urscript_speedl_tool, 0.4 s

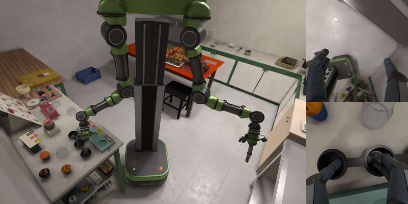R -454 997 674, -27 93 -26, -68 0 74, 76, tips 0 -47 146, 12 46 147, -12 46 147. L 636 854 601, 2 100 -3, -21 -2 -98, 126, tips 0 75 145, 12 -74 147, -12 -74 147. Base. Camera 1022, 3 63 78, 100 -5 0

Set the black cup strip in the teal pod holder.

speedl(in_tool([0.000, 0.000, 0.000, 0.00, 0.00, 0.00]), a=5) # right
rq_move(153) # right
set_thumb([0.000, 0.031, 0.000]) # right
set_index([0.000, -0.033, 0.000]) # right
set_middle([0.000, -0.033, 0.000]) # right
speedl(in_tool([0.000, 0.000, 0.000, 0.00, 0.00, 0.00]), a=5) # left
rq_move(0) # left
set_thumb([0.000, 0.000, 0.000]) # left
set_index([0.000, 0.000, 0.000]) # left
set_middle([0.000, 0.000, 0.000]) # left
set_base([0.000, 0.000, 0.000])
